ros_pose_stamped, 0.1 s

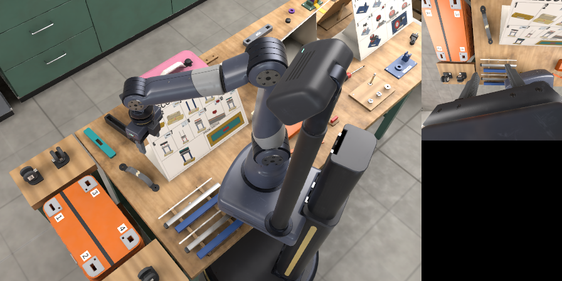R 382 189 1176, -1 0 -100, -3 -100 0, 60. Base. Camera -105 671 2189, 27 -48 -84, -87 -49 0
pose: {position: {x: 0.3821, y: 0.1892, z: 1.1765}, orientation: {x: 1.000, y: -0.014, z: -0.004, w: 0.001}}
gripper: {position: 0.0600}
base: {forward: 0.0000, left: 0.0000, turn_left: 0.000}

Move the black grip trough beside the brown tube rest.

pose: {position: {x: 0.4344, y: 0.1871, z: 1.1420}, orientation: {x: 1.000, y: -0.023, z: -0.001, w: -0.001}}
gripper: {position: 0.0500}
base: {forward: 0.0002, left: 0.0000, turn_left: 0.001}
